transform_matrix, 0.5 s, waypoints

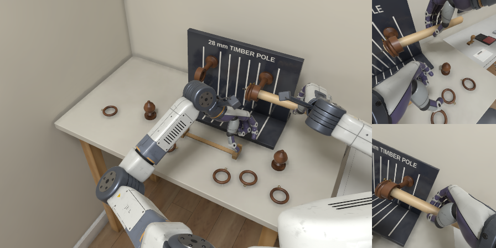R 674 109 186, 38 28 -88, 92 -9 37, 22, tips 15 28 124, 21 65 125, 4 65 125, -12 64 122, -27 63 109. L 538 227 113, -29 -42 -86, -91 41 10, 43, tips 15 -7 120, 15 -87 120, 6 -43 74, -10 -40 66, -21 -40 60. Base. Camera -138 130 866, 65 28 -71, 38 -93 -2
right matrix: -0.028 0.924 0.382 0.674 0.955 -0.088 0.283 0.109 0.295 0.372 -0.880 0.186; gripper: 0.022; thumb: 0.015 0.028 0.124; index: 0.021 0.065 0.125; middle: 0.004 0.065 0.125; ring: -0.012 0.064 0.122; little: -0.027 0.063 0.109
left matrix: -0.310 -0.907 -0.286 0.538 -0.812 0.409 -0.417 0.227 0.495 0.102 -0.863 0.113; gripper: 0.043; thumb: 0.015 -0.007 0.120; index: 0.015 -0.087 0.120; middle: 0.006 -0.043 0.074; ring: -0.010 -0.040 0.066; little: -0.021 -0.040 0.060
base: 0.000 0.000 0.000

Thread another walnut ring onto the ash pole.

right matrix: -0.025 0.923 0.383 0.674 0.955 -0.091 0.282 0.109 0.295 0.373 -0.880 0.186; gripper: 0.007; thumb: 0.016 0.058 0.112; index: 0.020 0.051 0.120; middle: 0.004 0.056 0.121; ring: -0.012 0.059 0.120; little: -0.026 0.062 0.109
left matrix: -0.668 -0.744 -0.011 0.501 -0.743 0.669 -0.016 0.196 0.019 -0.002 -1.000 0.048; thumb: 0.014 -0.007 0.120; little: -0.021 -0.040 0.059
